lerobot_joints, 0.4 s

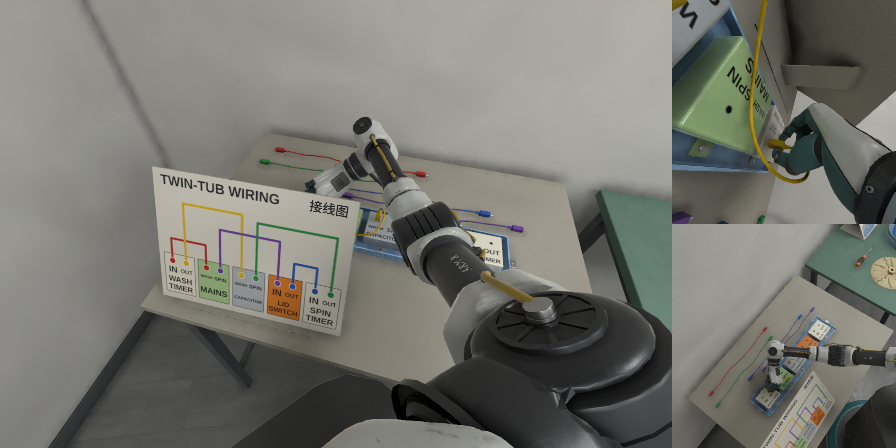R joints 42 28 48 79 -91 -148, 583 -327 66, 67 32 -67, -42 91 1, 6, tips 17 33 123, 16 62 126, 7 45 63, -10 43 56, -22 42 51. Torso joints 428. Base. Camera 57 -49 677, 53 -36 -77, -56 -83 0
{"j1.pos": 41.8, "j2.pos": 28.3, "j3.pos": 48.1, "j4.pos": 78.7, "j5.pos": -90.8, "j6.pos": -148.1, "grip.pos": 6, "thumb_x.pos": 17.2, "thumb_y.pos": 32.7, "thumb_z.pos": 123.3, "index_x.pos": 15.6, "index_y.pos": 62.4, "index_z.pos": 126.3, "middle_x.pos": 6.7, "middle_y.pos": 45.3, "middle_z.pos": 63.2, "ring_x.pos": -9.9, "ring_y.pos": 42.5, "ring_z.pos": 56.4, "little_x.pos": -22.0, "little_y.pos": 42.0, "little_z.pos": 51.1, "t1.pos": 428.4, "forward.pos": 0.0, "left.pos": 0.0, "turn_left.pos": 0.0}

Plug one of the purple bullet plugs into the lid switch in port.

{"j1.pos": 36.9, "j2.pos": 31.1, "j3.pos": 57.6, "j4.pos": 82.0, "j5.pos": -91.0, "j6.pos": -141.8, "grip.pos": 13, "thumb_x.pos": 15.5, "thumb_y.pos": 27.9, "thumb_z.pos": 124.3, "index_x.pos": 14.5, "index_y.pos": 67.5, "index_z.pos": 125.2, "middle_x.pos": 6.7, "middle_y.pos": 43.8, "middle_z.pos": 70.8, "ring_x.pos": -9.9, "ring_y.pos": 40.6, "ring_z.pos": 62.3, "little_x.pos": -21.3, "little_y.pos": 39.5, "little_z.pos": 56.7, "t1.pos": 428.4, "forward.pos": 0.1, "left.pos": 0.2, "turn_left.pos": 0.0}
